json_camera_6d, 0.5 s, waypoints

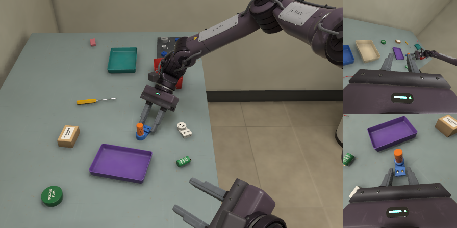R -75 38 1135, -40 92 -2, -85 -36 39, 37. L 29 132 554, -62 -21 75, 53 -82 22, 38. Camera 1606, 0 -74 -67
{"right": {"position": [-0.075, 0.038, 1.135], "rotation": [-0.354, -0.176, -0.918, -0.845, -0.360, 0.395], "gripper": 0.037}, "left": {"position": [0.029, 0.132, 0.554], "rotation": [-0.573, -0.536, -0.620, 0.533, -0.818, 0.216], "gripper": 0.038}}

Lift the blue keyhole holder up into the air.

{"right": {"position": [-0.076, 0.038, 1.135], "rotation": [-0.356, -0.172, -0.919, -0.845, -0.361, 0.394], "gripper": 0.000}, "left": {"position": [0.029, 0.132, 0.553], "rotation": [-0.574, -0.536, -0.619, 0.533, -0.819, 0.215], "gripper": 0.038}}
